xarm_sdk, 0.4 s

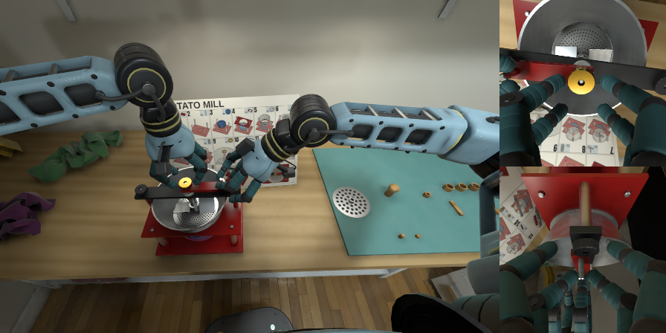R 392 -7 1056, 8 67 -74, -99 12 0, 50, tips 19 -33 131, 19 33 131, -19 12 131, -19 -13 131. L 420 86 1068, 0 0 -100, 1 100 0, 35, tips 19 26 131, 19 -26 131, -19 -25 131, -19 25 131. Base. Camera 130 -13 1411, 64 -11 -76, -16 -99 0
right.set_servo_cartesian([392.3, -6.8, 1056.2, 180.0, 42.4, -97.2])
right.set_gripper_position(381)
right.move_thumb(18.7, -33.4, 131.1)
right.move_index(18.6, 32.9, 130.8)
right.move_middle(-18.6, 12.2, 131.5)
right.move_ring(-18.6, -12.7, 131.4)
left.set_servo_cartesian([420.3, 85.7, 1068.1, -179.7, -0.2, 179.5])
left.set_gripper_position(268)
left.move_thumb(18.7, 25.6, 130.9)
left.move_index(18.6, -25.8, 131.3)
left.move_middle(-18.6, -25.0, 131.1)
left.move_ring(-18.6, 24.9, 131.1)
base.move(0.0, 0.0, 0.0)

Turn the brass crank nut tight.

right.set_servo_cartesian([392.4, -6.9, 1056.2, 180.0, 42.4, -97.2])
right.set_gripper_position(385)
right.move_index(18.6, 33.6, 130.7)
right.move_middle(-18.6, 11.2, 130.6)
right.move_ring(-18.6, -12.5, 131.3)
left.set_servo_cartesian([420.1, 84.5, 1068.0, -179.9, -0.2, 179.5])
left.set_gripper_position(213)
left.move_thumb(18.7, 19.6, 130.9)
left.move_index(18.6, -19.8, 131.3)
left.move_middle(-18.6, -19.0, 131.1)
left.move_ring(-18.6, 18.9, 131.1)
base.move(0.0, -0.1, 0.0)
